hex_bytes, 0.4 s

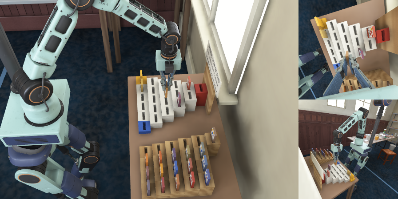R 78 982 877, 0 100 0, 100 0 6, 8. Base. Camera 1153, 0 78 63, 100 0 0

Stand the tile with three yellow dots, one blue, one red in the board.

BA862D94D800800800FFF800800800
